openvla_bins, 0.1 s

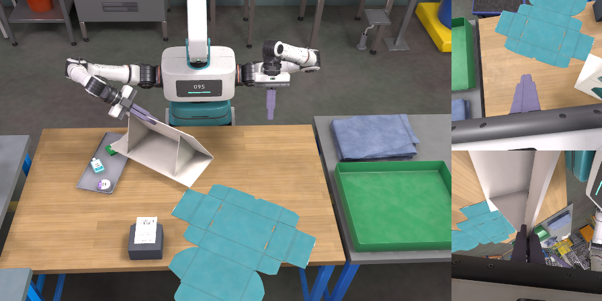R -286 -118 1730, 75 46 48, 45 -88 14, 3. L 171 -133 1681, 0 92 39, -100 3 -6, 0. Base. Camera 1491, 2 -67 -74

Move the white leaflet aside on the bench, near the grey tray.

107 128 127 128 135 138 7 128 130 129 128 127 129 1 128 128 128
